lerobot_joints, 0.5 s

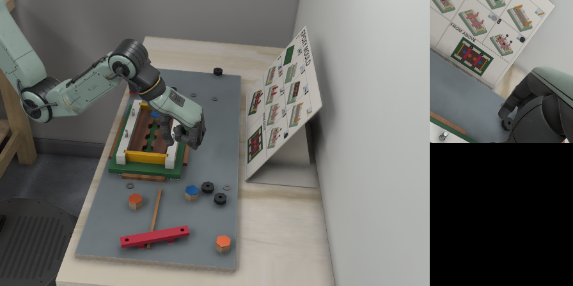R joints 26 28 106 12 -99 -14, 648 -215 121, -1 1 -100, 99 -13 -1, 26, tips 19 25 149, 20 88 150, 8 52 89, -13 48 80. Torso joints 631. Base. Camera 681 -1146 892, 4 77 -64, 100 0 7
{"j1.pos": 26.3, "j2.pos": 27.8, "j3.pos": 105.8, "j4.pos": 11.6, "j5.pos": -98.6, "j6.pos": -13.6, "grip.pos": 22, "thumb_x.pos": 19.3, "thumb_y.pos": 25.2, "thumb_z.pos": 148.8, "index_x.pos": 19.8, "index_y.pos": 87.6, "index_z.pos": 150.2, "middle_x.pos": 7.8, "middle_y.pos": 52.1, "middle_z.pos": 89.4, "ring_x.pos": -13.4, "ring_y.pos": 48.5, "ring_z.pos": 79.7, "t1.pos": 631.0, "forward.pos": 0.0, "left.pos": 0.0, "turn_left.pos": 0.0}

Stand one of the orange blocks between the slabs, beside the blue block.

{"j1.pos": 33.8, "j2.pos": 39.9, "j3.pos": 82.9, "j4.pos": 14.3, "j5.pos": -88.8, "j6.pos": -20.3, "grip.pos": 22, "thumb_x.pos": 20.0, "thumb_y.pos": 25.1, "thumb_z.pos": 148.8, "index_x.pos": 19.6, "index_y.pos": 87.3, "index_z.pos": 150.2, "middle_x.pos": 7.4, "middle_y.pos": 52.6, "middle_z.pos": 88.9, "ring_x.pos": -13.4, "ring_y.pos": 48.6, "ring_z.pos": 79.2, "t1.pos": 631.1, "forward.pos": 0.1, "left.pos": 0.0, "turn_left.pos": 0.0}
